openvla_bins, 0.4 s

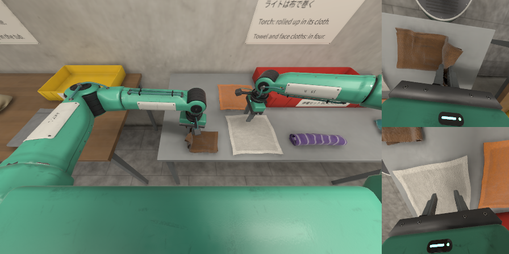R 297 -58 669, 0 57 82, 0 -82 57, 43. L -2 22 629, -10 56 83, -99 -11 -5, 11. Base. Head 0 55. Camera 626, 0 -57 -82

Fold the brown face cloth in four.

128 128 128 128 128 128 100 148 126 122 129 118 135 18 128 128 128 128 128
